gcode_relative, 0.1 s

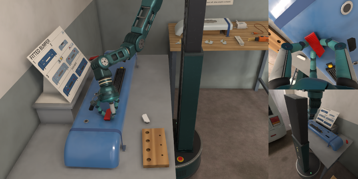R 304 497 130, 1 0 -100, 48 -88 1, 33, tips 0 -22 150, 27 15 153, -18 11 150. Base. Camera 72 1341 845, 11 -82 -56, -99 -9 -6

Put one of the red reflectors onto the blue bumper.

G91 G1 X0.0 Y0.0 Z0.0 A0.0 B0.0 C0.0 S18.3
M100 (thumb) 0.0 -1.9 1.0
M100 (index) 1.7 1.4 0.8
M100 (middle) -1.8 0.4 1.0
